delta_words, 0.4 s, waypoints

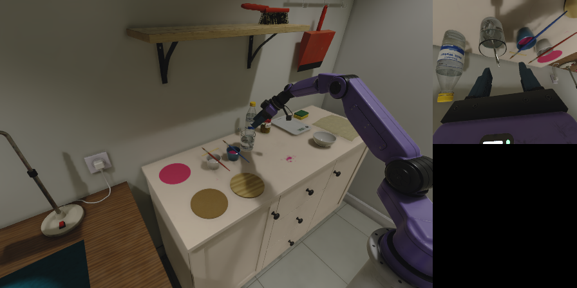R 194 464 893, -59 79 17, -28 0 -96, 59. Camera 646, 0 55 83, 100 0 0

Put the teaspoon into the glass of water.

R right 2 up 3 near 4 tipaway 0 open 35
